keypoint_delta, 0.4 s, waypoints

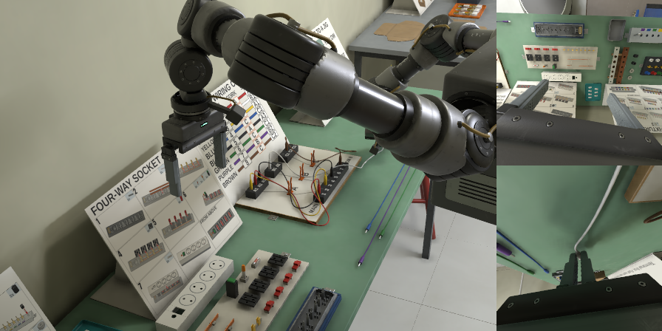R 396 972 1839, 15 77 62, -97 -1 25, 8. L -116 568 985, 0 100 0, -62 0 -78, 110. Base. Camera 998, -2 49 87, 100 5 0

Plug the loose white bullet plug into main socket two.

R464371441458537446479529453 L500500499 B500500500
